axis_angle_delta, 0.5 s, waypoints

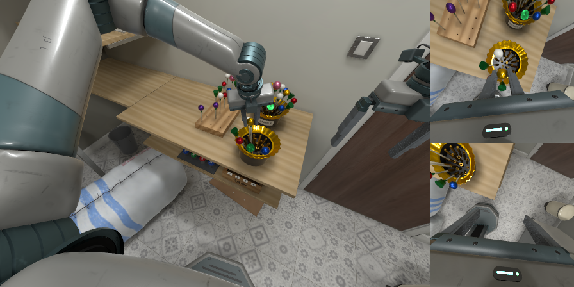R 504 -282 326, 0 0 -100, 0 -100 0, 128. L 611 21 252, 35 -12 -93, 24 -95 22, 29. Base. Camera 132 21 644, 64 19 -75, 28 -96 0

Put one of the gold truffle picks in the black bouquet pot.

right position: -0.1 0.1 -0.1; rotation: -0.71 0.70 0.05 0.4
left position: 0.2 -0.1 -1.4; rotation: 0.81 0.50 -0.31 0.3; gripper: 2.8
base: 0.1 0.0 0.0
